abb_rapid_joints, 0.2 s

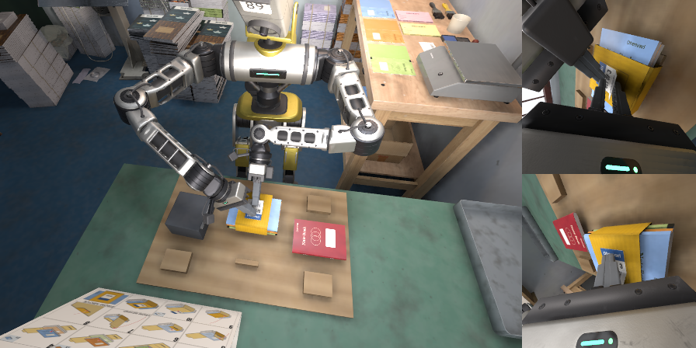R joints 92 33 -105 89 -60 44 44, 495 -16 88, 4 64 -77, -5 -76 -64, 0. L joints 86 16 -100 115 -143 89 11, 456 -7 93, 71 -4 -71, -71 5 -71, 13. Torso joints 359. Base. Camera 847 43 790, -58 -5 -81, -9 100 0
T_ROB_R: MoveAbsJ [91.8,32.9,-104.7,88.6,-59.7,44.2,44.4], vmax, fine, tool0;
T_ROB_R: g_MoveTo 0.0;
T_ROB_L: MoveAbsJ [85.8,15.6,-100.5,114.8,-143.2,89.0,10.6], vmax, fine, tool0;
T_ROB_L: g_MoveTo 13.1;
Set_torso [358.9];
Set_base [0.0,0.0,0.0];

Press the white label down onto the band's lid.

T_ROB_R: MoveAbsJ [91.5,32.7,-105.0,88.3,-60.0,44.0,44.3], vmax, fine, tool0;
T_ROB_L: MoveAbsJ [86.0,15.5,-100.2,115.0,-142.9,89.1,10.6], vmax, fine, tool0;
Set_base [-0.1,0.0,0.0];
